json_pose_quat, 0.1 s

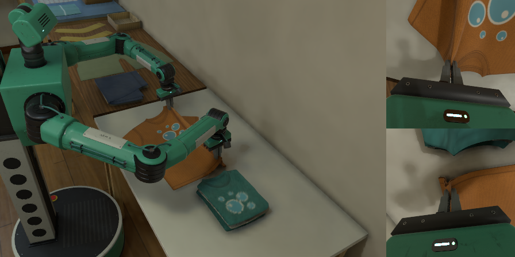R 720 -266 66, 10 3 -99, -96 -28 -11, 5. L 604 136 70, 11 3 -99, -95 -29 -11, 4. Base. Camera 284 -1257 1045, 24 75 -61, 96 -28 4
{"right": {"position": [0.720, -0.266, 0.066], "rotation": [0.043, -0.798, 0.600, -0.032], "gripper": 0.005}, "left": {"position": [0.604, 0.136, 0.070], "rotation": [0.044, -0.803, 0.593, -0.036], "gripper": 0.004}, "base": [0.000, 0.000, 0.000]}

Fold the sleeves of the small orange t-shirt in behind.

{"right": {"position": [0.720, -0.267, 0.090], "rotation": [0.063, -0.797, 0.599, -0.047], "gripper": 0.006}, "left": {"position": [0.603, 0.135, 0.094], "rotation": [0.062, -0.802, 0.593, -0.047], "gripper": 0.000}}
